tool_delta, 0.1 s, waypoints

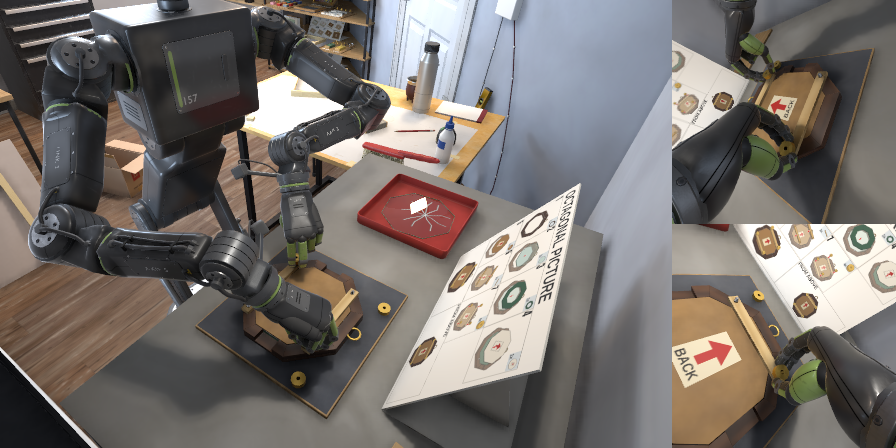R -26 580 391, 0 100 0, 100 0 -5, 16, tips 15 32 124, 23 62 125, 6 63 125, -10 41 58, -21 40 52. L -64 579 589, 1 100 1, -26 -1 96, 15, tips 17 -32 124, 24 -61 125, 6 -63 125, -10 -40 59, -21 -40 54. Base. Camera 632, 2 64 77, 100 -4 0

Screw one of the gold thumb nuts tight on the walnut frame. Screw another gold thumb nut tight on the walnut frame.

R501501499500500558485t502514495i499493498m500492497r500500500l501500500 L499501502501501564486t499486496i499507498m500509497r500499498l500499498 B500500499
